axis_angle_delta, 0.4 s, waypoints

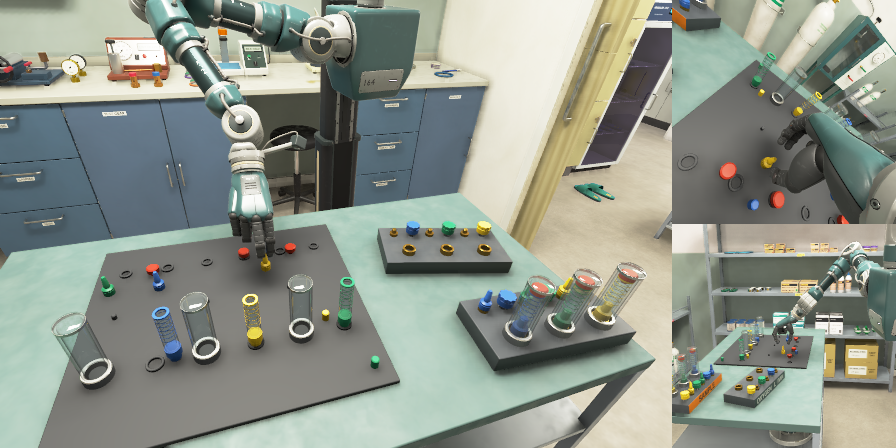R 408 -423 72, 5 -1 -100, 97 -23 5, 36, tips 15 22 124, 23 72 125, 6 72 125, -10 40 66, -21 39 60. Base. Camera 952 -562 501, -72 39 -57, 45 89 4

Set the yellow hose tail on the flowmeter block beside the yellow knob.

position: 0.0 0.0 -1.5; rotation: -0.91 0.24 0.33 0.1; gripper: 2.7; thumb: 0.0 0.5 0.0; index: 0.0 -0.4 0.0; middle: 0.0 -0.5 0.0; ring: 0.0 0.0 0.0; little: 0.0 0.0 0.0
base: 0.0 0.0 0.0
